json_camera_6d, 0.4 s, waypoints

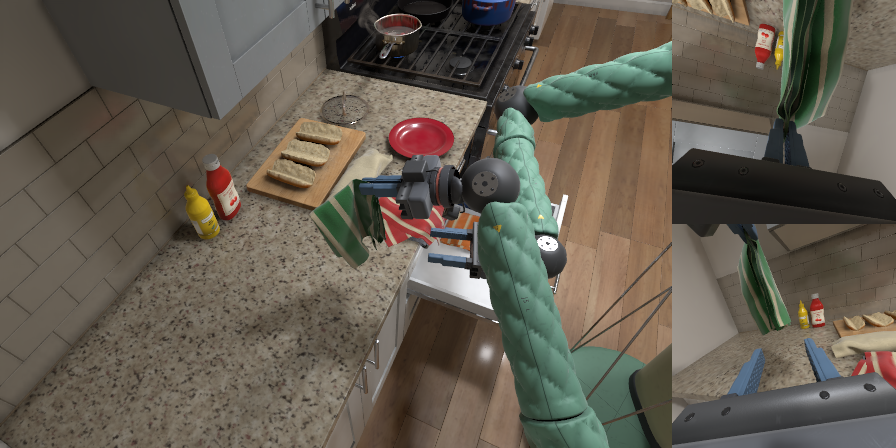R 206 44 903, -98 -10 20, 20 -76 62, 56. L 57 -68 777, -88 -5 48, -35 74 -57, 5. Base. Camera 1366, -8 -64 -76
{"right": {"position": [0.206, 0.044, 0.903], "rotation": [-0.086, -0.641, -0.763, 0.205, -0.760, 0.616], "gripper": 0.056}, "left": {"position": [0.057, -0.068, 0.777], "rotation": [0.329, 0.673, 0.663, -0.353, 0.739, -0.574], "gripper": 0.005}, "base": [0.000, 0.000, 0.000]}

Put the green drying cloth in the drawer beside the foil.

{"right": {"position": [0.200, 0.039, 0.904], "rotation": [-0.086, -0.642, -0.762, 0.221, -0.758, 0.613], "gripper": 0.056}, "left": {"position": [0.057, -0.068, 0.779], "rotation": [0.370, 0.672, 0.641, -0.326, 0.740, -0.587], "gripper": 0.003}, "base": [0.000, 0.000, 0.000]}
